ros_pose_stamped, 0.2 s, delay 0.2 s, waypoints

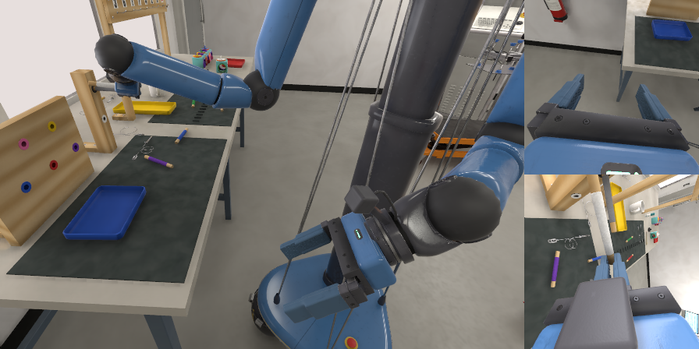R 342 -598 243, -40 -73 -55, -43 -38 82, 11. L 460 66 158, 59 -57 -57, -75 -66 -11, 94. Base. Camera 663 177 489, -62 -54 -57, -68 73 4
right_pose: {position: {x: 0.3422, y: -0.5978, z: 0.2430}, orientation: {x: 0.827, y: -0.303, z: -0.073, w: 0.468}}
right_gripper: {position: 0.0110}
left_pose: {position: {x: 0.4604, y: 0.0662, z: 0.1580}, orientation: {x: 0.795, y: -0.389, z: 0.443, w: 0.145}}
left_gripper: {position: 0.0940}
base: {forward: 0.0000, left: 0.0000, turn_left: 0.000}

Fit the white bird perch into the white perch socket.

right_pose: {position: {x: 0.3423, y: -0.5975, z: 0.2429}, orientation: {x: 0.827, y: -0.308, z: -0.070, w: 0.466}}
right_gripper: {position: 0.0000}
left_pose: {position: {x: 0.4602, y: 0.0663, z: 0.1582}, orientation: {x: 0.795, y: -0.389, z: 0.443, w: 0.145}}
base: {forward: 0.0003, left: -0.0001, turn_left: 0.000}
